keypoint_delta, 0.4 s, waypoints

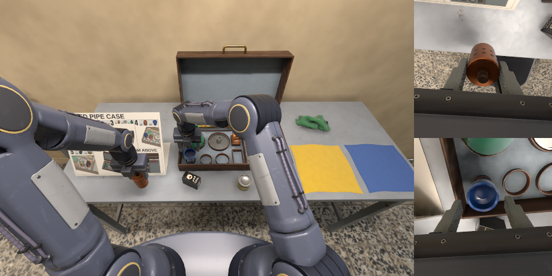R -78 689 482, 0 100 0, 100 0 0, 65. L -259 643 325, 0 100 0, 100 0 0, 47. Base. Head 0 52. Camera 800, 0 79 62, 100 0 0

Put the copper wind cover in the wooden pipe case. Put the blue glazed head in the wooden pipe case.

R526479489 L514500510496500499505500499 B500500500
